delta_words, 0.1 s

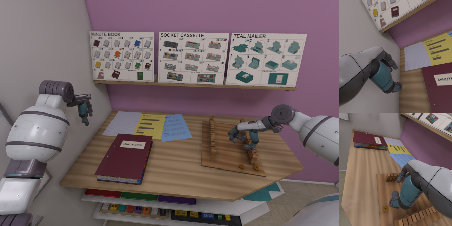R 361 578 557, -13 98 -14, -73 0 69, 20, tips 24 30 133, 25 87 135, 8 54 93. L -431 467 650, -1 100 6, 25 6 -97, 52, tips 21 -22 153, 30 -94 154, 6 -94 154. Base. Head -26 34. Camera 737, 0 56 83, 100 0 0

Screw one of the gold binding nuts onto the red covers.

R right 12 down 18 near 9 tipaway 4 ccw 6 tipright 1 open 1t500500500i500500500m500500500 L right 0 open 1t500500500m500500500 B500500500
